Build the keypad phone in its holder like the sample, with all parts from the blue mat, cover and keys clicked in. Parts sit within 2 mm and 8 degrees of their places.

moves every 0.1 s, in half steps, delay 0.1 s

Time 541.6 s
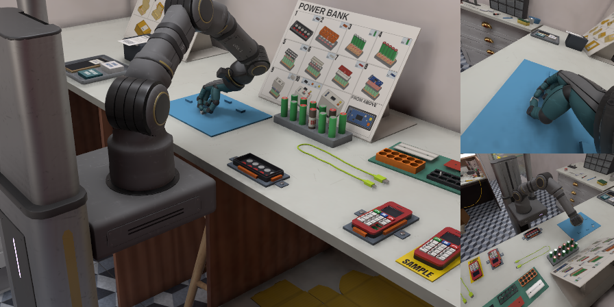C526 R477657641459588474447500585000t515528590i516546592m505537560e475574579

hold
R502496498
R502494498
R502488498
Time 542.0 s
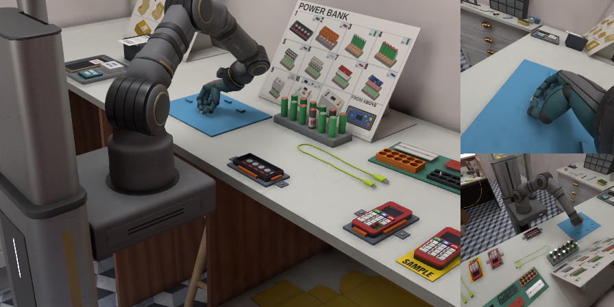C526 R477657641459588474447500585000t515529590i516546592m505537558e475574579

R500480498
R500468498
R503458494500502502500
R513448482500506500500
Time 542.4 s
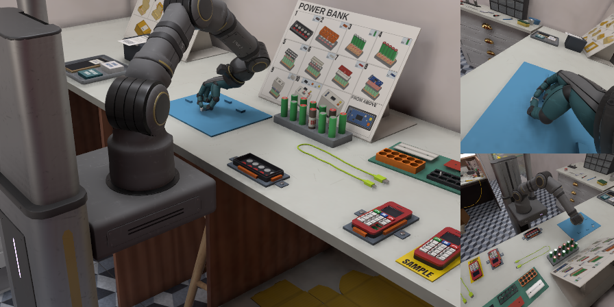C526 R477654641459588474447500585000t515529590i516546592m505537558e475572579

R524446464500512500500
R541448438500518498500
R553456414498524498500
R567470394496530497500e497440437
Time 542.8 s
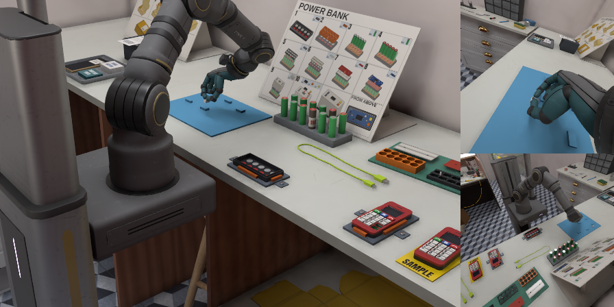C526 R481646635458588477453500588000t515529590i516546592m505537558e474566574

R573482379496534497500t501503499e499446435
R579492371496536497500e502454438
R581496370496538497500e506460438
R581500368496538497500e508468442
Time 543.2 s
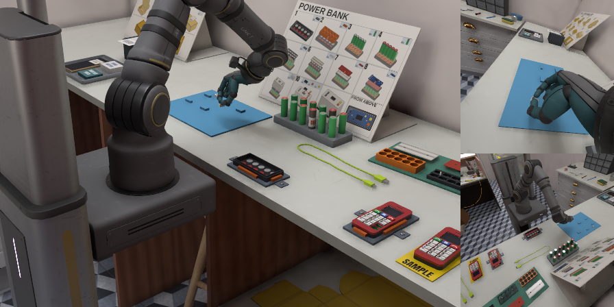C526 R492643618456588484470502595000t515529591i516546592m505537558e474557564

R581500370496538497500
R579500367496536497500
R581500370494536499500
R579500367494538499500
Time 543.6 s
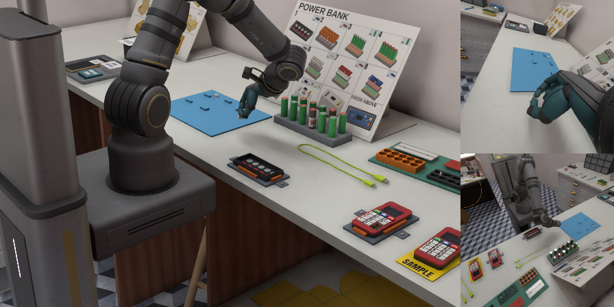C526 R504643598455589492490504599000t515529591i516546592m505537558e475552555

R581500370494538499500
R581500370494538497500
R579500369494538497500
R579500369496538497500e534508477
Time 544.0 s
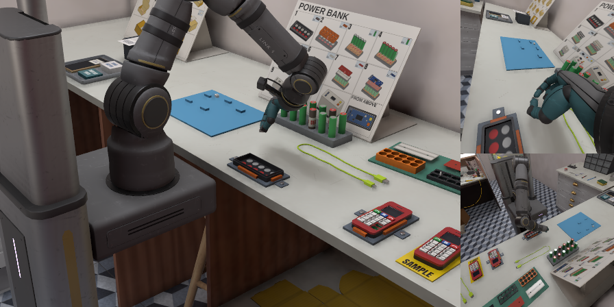C526 R517643578454589499510506599000t515529591i516546592m505537558e478551548

R579500369496538499500e540514482
R581500370496538499500
R581500368494538499500
R579500367494538499500
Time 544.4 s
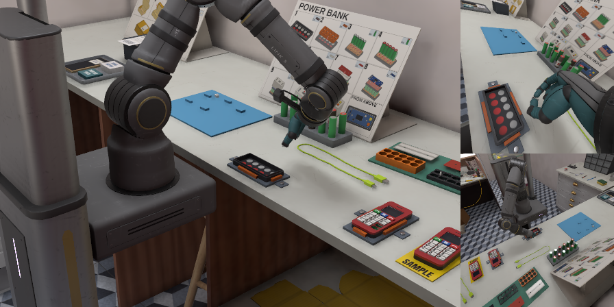C526 R529643558455589507531508595000t515529591i516546592m505537558e484552545

R579500369494538499500
R579500369494538499500
R579500369494538499500e561542466
R579502369494538499500
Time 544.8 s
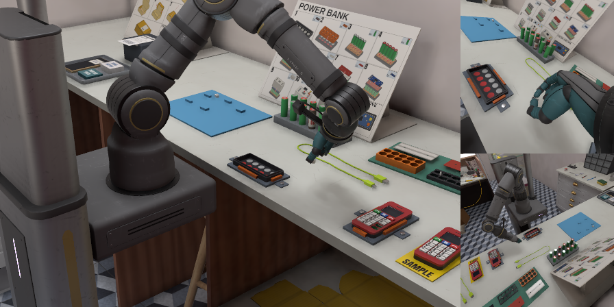C526 R542643538458590513549510586000t515529591i516546592m505537558e493557540

R579502369494538499500
R579502369496538499500
R579502369496538499500
R574504375496536501500
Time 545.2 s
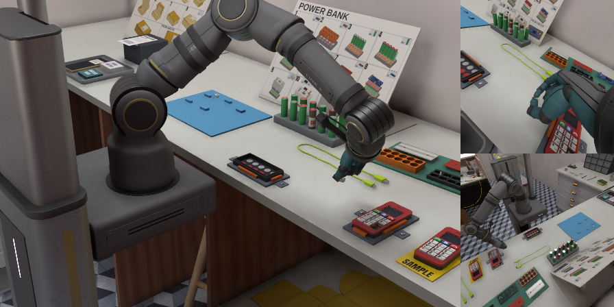C526 R554643518461590519566513574000t515529591i516546592m505537558e502564533

R568508386496534501500
R556520406496528499500
R545530428496522499500
R530538454e521544471
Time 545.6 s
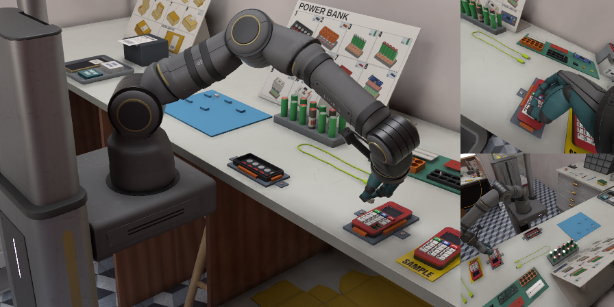C526 R564645500464590524577515562000t515529591i516546592m505537558e509573522

R517540474498508500500e517536485
R508538489
R503530496
R502518500
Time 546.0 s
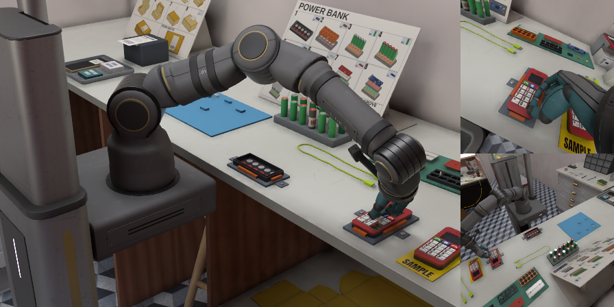C526 R567651496465590525580515558000t515529591i516546592m505537558e512579518

hold
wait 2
R500500502
hold
hold
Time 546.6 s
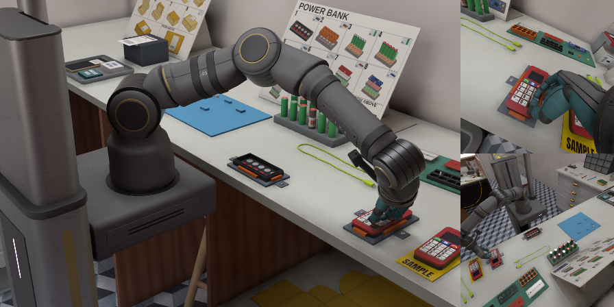C526 R567653496465590525580515558000t515529591i516546592m505537558e512580518

hold
hold
R500500502
hold
hold
R500500502
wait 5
R500500500500500498500
R502502500500498498500
hold
R500504500
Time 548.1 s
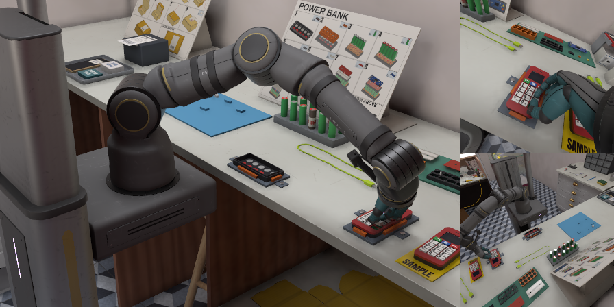C526 R567653496466591525580515558000t515529591i516546592m505537558e512580518

hold
R500504502
hold
R501502504
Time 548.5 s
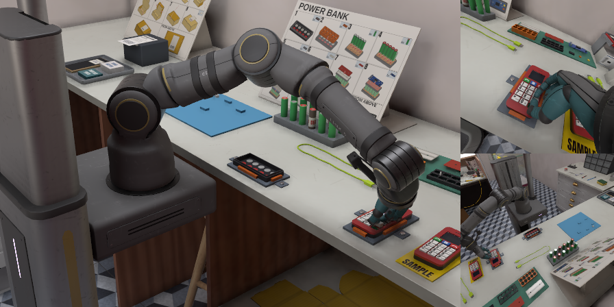C526 R567654496466591525580514559000t515529591i516546592m505537558e512581518

R501500504504500503500
R501500504509500506500
R502500502519500505500
R500500498528502503500
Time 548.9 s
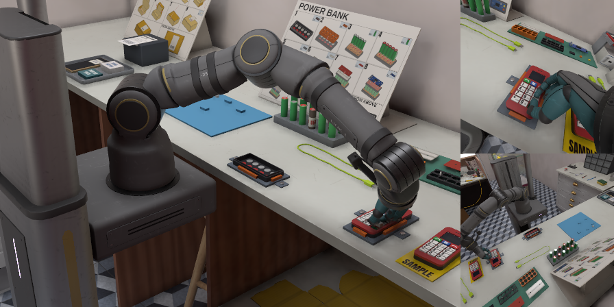C526 R567654496465590526580514559000t515529591i516546592m505537558e512581518

R501502496535502498500
R499502496533502495500
R499502496525500496500
R498502498
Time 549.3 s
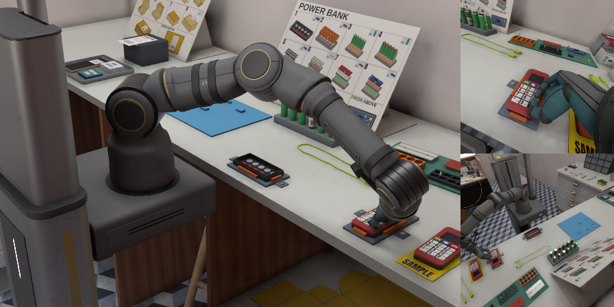C526 R567654496464585540580505560000t515529591i516546592m505537558e513586511

R500502500508500499500
hold
hold
hold
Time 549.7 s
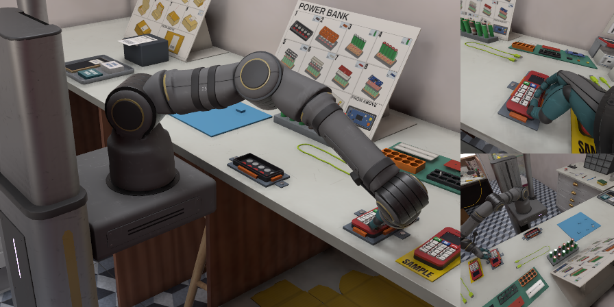C526 R567654496465582546580500560000t515529591i516546592m505537558e513588508

hold
Rt500502499i500499499
Rt499500500i500499500
Rt500499500i500501500
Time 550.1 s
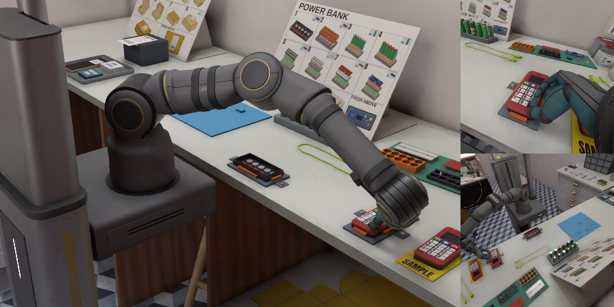C526 R567654496465582546580500560000t515529591i516546592m505537558e513588508

Rt500498500i500502500
Rt501497500i500503500
Rt500499500i499505500m500500502
Rm500500503
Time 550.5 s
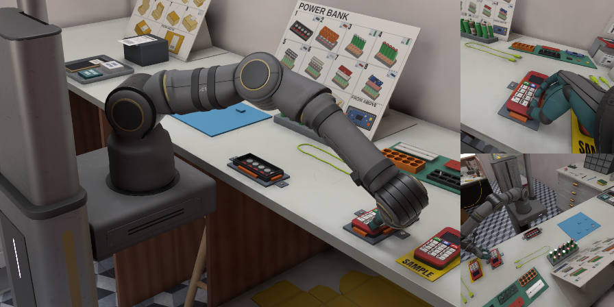C526 R567654496465582546580500560003t515527591i516548592m505537558e513588508

Rt499501500m500500503
Rm500500503
R500498500t500501500
R500496500494502497500m500500501
R500496502484502489500
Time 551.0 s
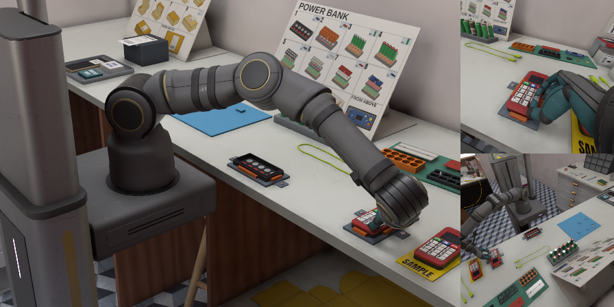C526 R567654496465582546580500560005t514527591i515552592m505537562e513588508

R497494504475504482500
R497494504469504477500
R497494504468506476500
R498494502466506476500e482444556
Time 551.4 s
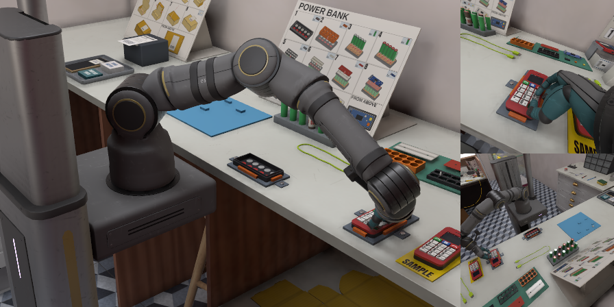C526 R567654496473588538581500558004t515528591i515552592m505537562e512582513

R497496504471504481500i500499500
hold
hold
R500498500496500497500
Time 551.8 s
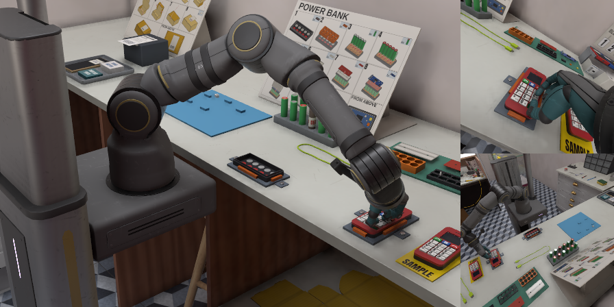C526 R567654496484596524583500556004t515528591i515552592m505537562e509574520

Rt500504500i501494500
R500500500
Rt500504500i501494500
Rt500503500i500495499
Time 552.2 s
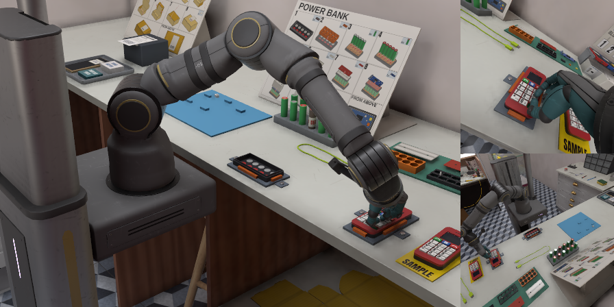C526 R567653496485596523583500556000t515530591i516547592m505537562e509574521

Rt500503500
Rt500504499
Rt500504500
R500502500t500501499i500497499
R500504500t500501498i501496498m500500498
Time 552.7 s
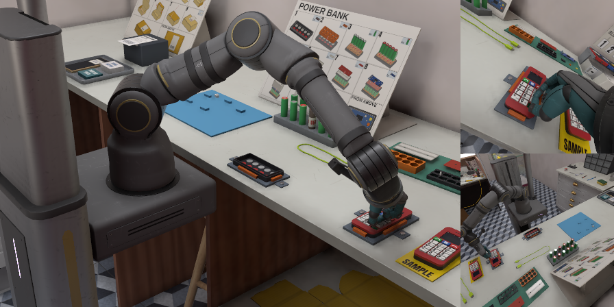C526 R567654496485596523583500556000t515534591i516544592m505537562e509574521

R500510500t500502498m500500497
R502512502
R502514502m500500498
R502516502t500503499i500496498m500500498
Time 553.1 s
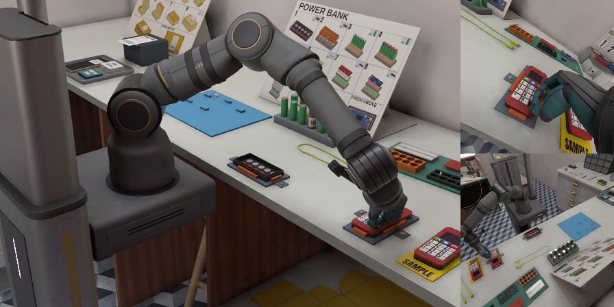C526 R567655496485596523583500556000t515533590i516542592m505537560e509574520

Rt501506497i501494496m500500498
Rt501508497i501493496m500500497
hold
Ri501493496m500500497
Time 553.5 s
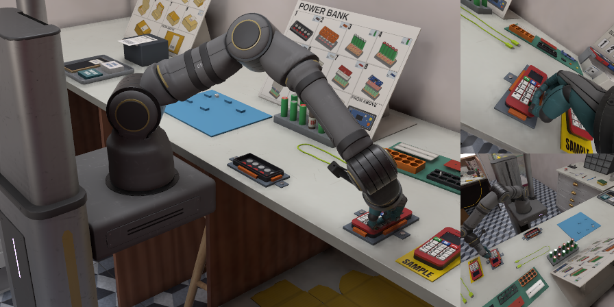C526 R567655496485596522583499556000t515533589i517542591m505537557e509575520

hold
Rm500501498
R502506502
R502498502m500501499
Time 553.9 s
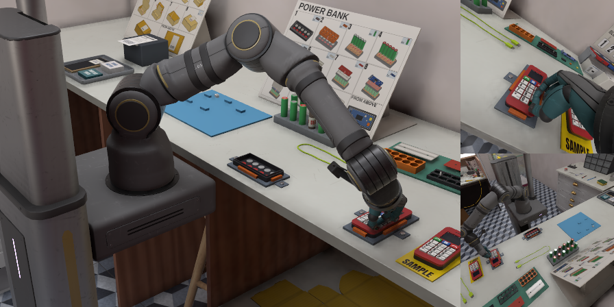C526 R567655496485596522583499556000t515534589i517541590m506537554e509575520

R502492502t501506498i501495497
R502484502t501500499i500502499m500499503
R500472502t500493501i499510500m500498506
R500458500t500491502i498512501m500499508
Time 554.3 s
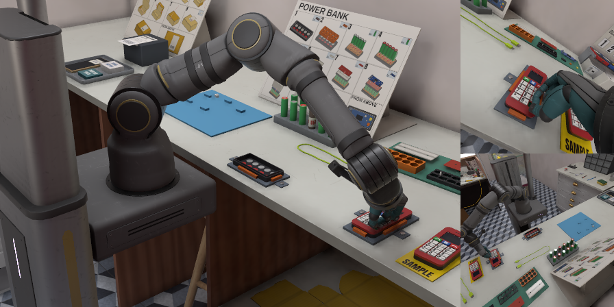C526 R567654496485596523583500556000t514534589i516542591m506538554e509574520

R497448506t500492501
R495438517m500501504
R487432540502502502500i500501500
R481430566502504502500
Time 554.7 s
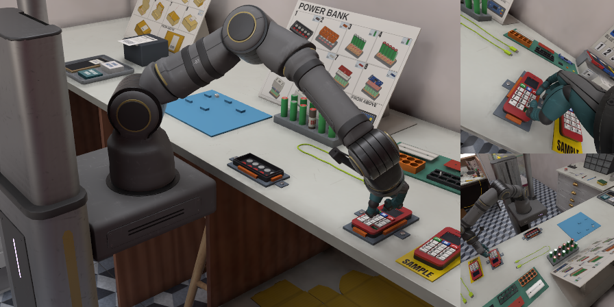C526 R567647497485596522583500556007t515525590i515554592m506536562e507570522

R472436595504504503500e443432559
R464444620504506503500e428428565
R457458637506506503500e418430563
R453472646506506503500
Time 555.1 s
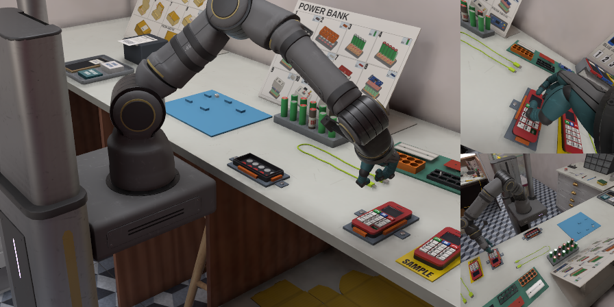C526 R564637509485596524584500554008t515525590i515554592m506537563e499560529

R450486650505506505500
R450494650505506505500
R450498650505506505500
R448500649506506503500
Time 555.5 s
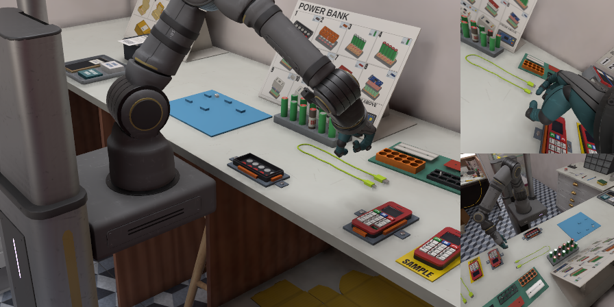C526 R556634532484595527586500551008t515525590i515554592m506537563e484550537

R447500647506506503500
R445500647
R443500645506506503500
R443500645506506503500
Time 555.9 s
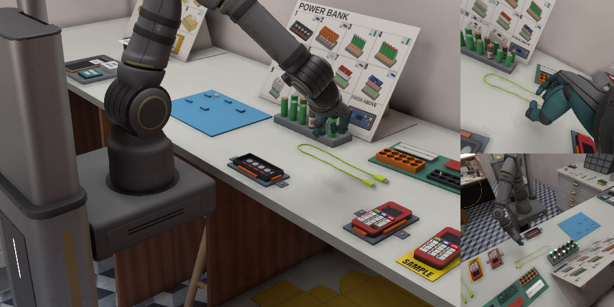C526 R548634555484594530588500548008t515525590i515554592m506537563e472545536

R441500644506506503500
R439500644506506503500
R438498642506506503500
R436498641506506503500
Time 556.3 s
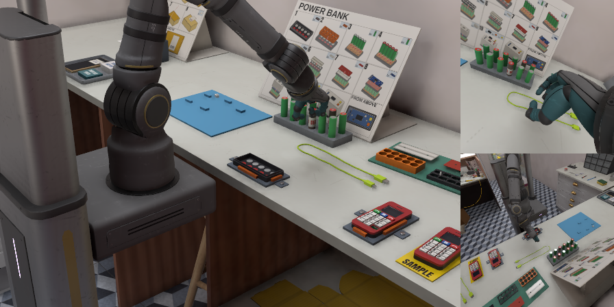C526 R539634577483593533589500545008t515525590i515554592m506537563e465543535

R436498639506506501500
R434500637506506501500
R430500636506506501500
R428500636506506503500
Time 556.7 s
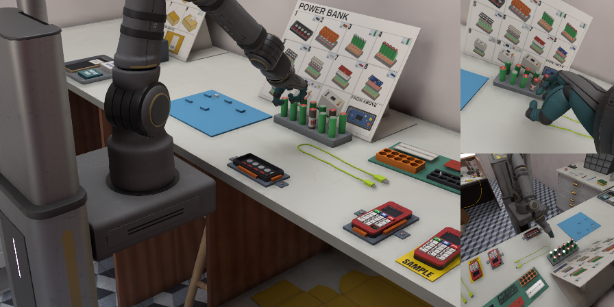C526 R529634599484592536591500542008t515525590i515554592m506537563e462543537

R428498636506506503500e483510554
R427500634506508503500e468516572
R425498633e443522588
R423496633506508501500
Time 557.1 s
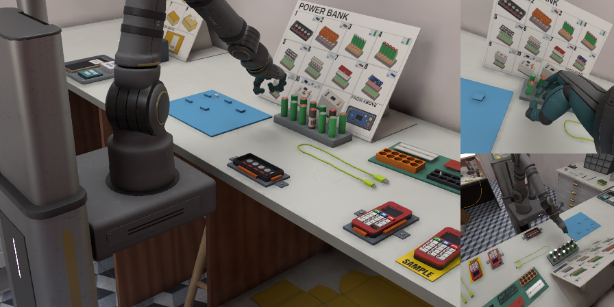C526 R518634620483591538592500539008t515525590i515554592m506537563e461544545

R420494635506506501500
R418494634506506501500
R417500632506506501500
R417510632506506501500
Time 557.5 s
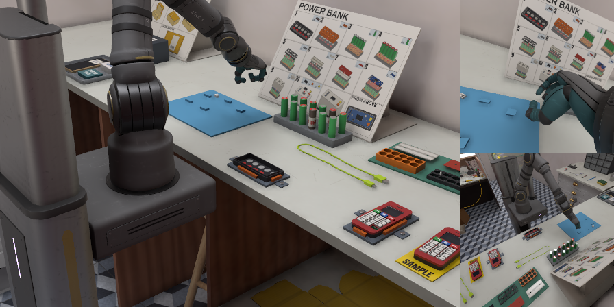C526 R507634640484590541593501536008t515525590i515554592m506537563e447551560

R418526626508506501500
R423542617506506501500
R435556598506506501500
R448564578
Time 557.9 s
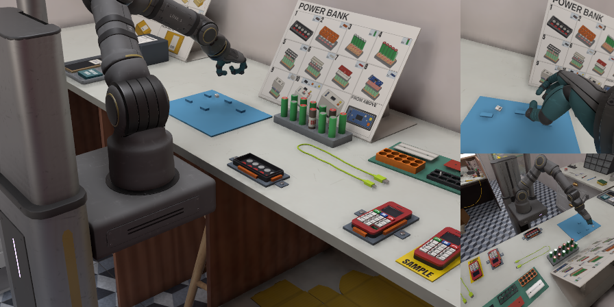C526 R494637660485589544594500533008t515525590i515554592m506537563e432565573

R465568553504504501500
R481564529
R492556513
R499542504
